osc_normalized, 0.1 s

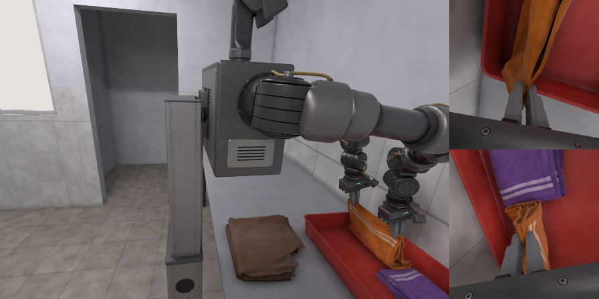R 610 -154 156, 26 -1 -97, -97 4 -26, 7. L 621 53 158, 27 -1 -96, -96 4 -27, 7. Base. Camera -117 -645 638, 19 93 -30, 98 -19 4

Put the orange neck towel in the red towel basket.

[-0.026, 0.002, -0.024, 0.005, -0.009, 0.000, 0.92, -0.030, -0.001, -0.022, -0.002, -0.005, 0.000, 0.92, 0.000, 0.000, 0.000]
